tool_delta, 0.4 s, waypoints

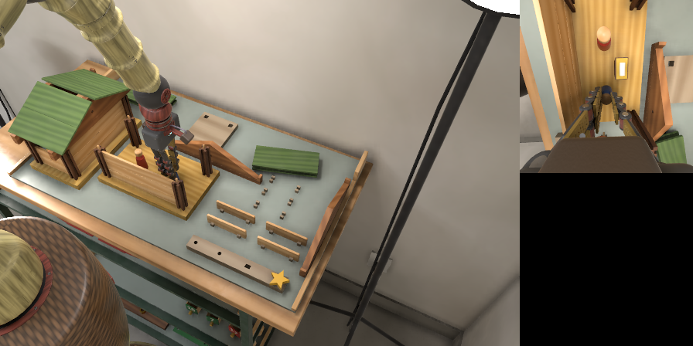R -240 938 788, 1 100 2, 45 -2 89, 19. Base. Camera 1025, 0 77 63, 100 0 0

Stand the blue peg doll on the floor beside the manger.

R500500500500500500520
